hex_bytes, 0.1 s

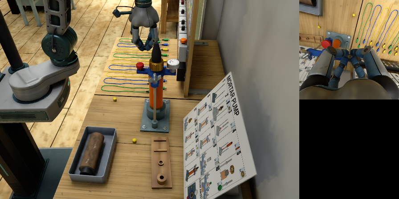R -26 490 865, 0 100 0, 62 0 78, 13, tips 0 -16 157, 16 0 157, 0 17 157, -16 0 157. Base. Camera 794, -1 67 74, 100 1 0

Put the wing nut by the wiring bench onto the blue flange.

75D8497F78037FD7E4FFF800800800800800800800800800800800800800800800
